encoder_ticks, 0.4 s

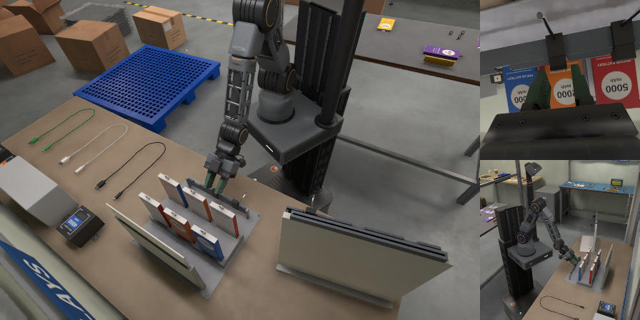R joints -27 21 137 3 -26 -1, 458 197 90, 67 32 -67, -42 91 0, 33. Torso joints 521. Base. Camera 596 670 786, -29 -57 -77, -84 53 -7
1743,2285,3610,2080,1750,2036,33,521,0,0,2048

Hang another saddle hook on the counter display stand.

1742,2304,3591,2080,1749,2035,33,521,0,0,2048
